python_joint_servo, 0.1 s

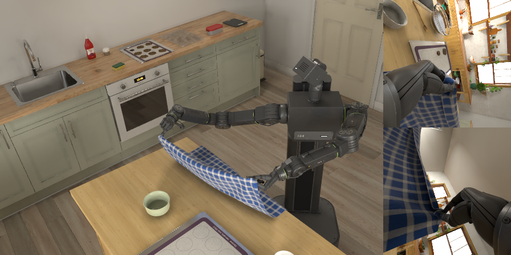R joints -41 59 90 72 124 -55 -99, 294 -769 1144, 78 -51 -37, 61 44 66, 0, tips 14 33 103, 14 46 104, 5 38 53, -8 36 47, -18 35 43. L joints 99 -14 -101 47 120 -6 111, 619 -312 1155, -1 -98 22, -82 13 55, 0, tips 12 -35 105, 15 -43 106, 5 -38 53, -9 -36 47, -18 -35 43. Torso joints 671. Camera 1780 -265 2217, -81 -19 -56, -16 98 -10
right.servo_j([-0.712, 1.030, 1.567, 1.252, 2.163, -0.952, -1.721])
right.gripper.move(0.000)
right.move_thumb(0.014, 0.033, 0.103)
right.move_index(0.014, 0.046, 0.104)
right.move_middle(0.005, 0.038, 0.053)
right.move_ring(-0.008, 0.036, 0.047)
right.move_little(-0.018, 0.035, 0.043)
left.servo_j([1.728, -0.241, -1.762, 0.814, 2.086, -0.097, 1.939])
left.gripper.move(0.000)
left.move_thumb(0.012, -0.035, 0.105)
left.move_index(0.015, -0.043, 0.106)
left.move_middle(0.005, -0.038, 0.053)
left.move_ring(-0.009, -0.036, 0.047)
left.move_little(-0.018, -0.035, 0.043)
torso.move(0.671)

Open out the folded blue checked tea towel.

right.servo_j([-0.769, 0.950, 1.604, 1.350, 2.116, -0.980, -1.680])
right.move_thumb(0.014, 0.042, 0.100)
right.move_index(0.015, 0.038, 0.101)
left.servo_j([1.681, -0.242, -1.804, 0.825, 2.065, -0.066, 1.936])
left.move_thumb(0.015, -0.054, 0.098)
left.move_index(0.017, -0.026, 0.098)
